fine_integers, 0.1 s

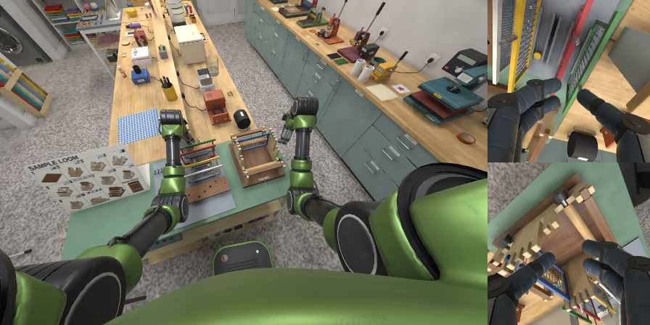R 593 -295 265, -7 22 -97, -92 37 14, 30, tips 0 -24 146, 12 23 147, -12 23 147. L 707 180 217, 7 -17 -98, 90 44 -1, 17, tips 0 18 146, 12 -17 147, -12 -17 147. Base. Camera 103 -12 899, 51 -9 -85, -17 -99 0
59329,-29460,26459,-16992,25388,3387,2981,0,-2386,14582,1151,2300,14666,-1152,2310,14669,70668,18031,21671,15793,25388,-1562,1729,0,1780,14566,1151,-1651,14664,-1151,-1667,14688,0,0,0

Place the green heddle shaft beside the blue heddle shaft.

59341,-29450,26451,-16993,25388,3400,2951,0,-2380,14599,1151,2312,14661,-1152,2322,14664,74350,16631,16826,18981,23834,-2752,1671,0,1771,14569,1152,-1675,14674,-1151,-1657,14693,8,-12,-5
